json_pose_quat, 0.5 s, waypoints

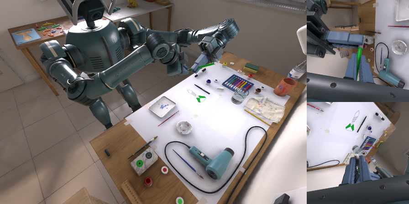R 507 170 312, 11 69 -71, -68 58 45, 8. L 540 190 328, -2 -84 -54, 30 51 -80, 7. Base. Camera 788 -262 674, -50 44 -75, 66 75 0
{"right": {"position": [0.507, 0.170, 0.312], "rotation": [0.187, -0.319, 0.868, 0.330], "gripper": 0.008}, "left": {"position": [0.540, 0.190, 0.328], "rotation": [0.062, 0.137, 0.868, -0.473], "gripper": 0.007}, "base": [0.000, 0.000, 0.000]}

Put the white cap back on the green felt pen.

{"right": {"position": [0.510, 0.171, 0.315], "rotation": [0.194, -0.317, 0.867, 0.332], "gripper": 0.000}, "left": {"position": [0.533, 0.185, 0.323], "rotation": [0.055, 0.141, 0.868, -0.473], "gripper": 0.000}}
